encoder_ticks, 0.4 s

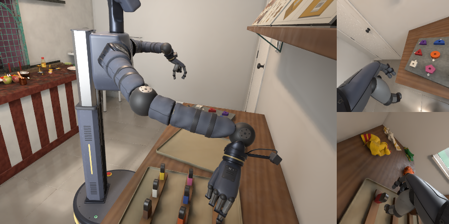R joints 57 64 -60 49 44 -94 99, 441 -712 113, -11 5 -99, -46 -89 0, 32, tips 15 14 124, 15 79 125, 6 44 74, -10 41 66, -22 39 60. L joints 52 82 -51 140 51 -87 78, 419 330 242, 0 0 -100, -92 -38 0, 51, tips 15 -13 124, 24 -79 125, 6 -80 125, -10 -40 66, -21 -39 60. Torso joints 703. Base. Camera 237 -1157 597, 7 92 -39, 100 -6 5
2694,2772,1367,2608,2550,979,3180,32,15,14,124,15,79,125,6,44,74,-10,41,66,-22,39,60,2637,2976,1466,3638,2629,1058,2937,51,15,-13,124,24,-79,125,6,-80,125,-10,-40,66,-21,-39,60,703,0,0,2048

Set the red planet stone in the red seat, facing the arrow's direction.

2685,2759,1334,2586,2565,1026,3181,21,15,22,125,15,70,125,6,43,74,-10,41,66,-21,39,60,2637,2977,1467,3638,2629,1058,2937,52,15,-14,124,24,-80,125,6,-80,125,-10,-40,65,-21,-39,60,702,0,0,2048
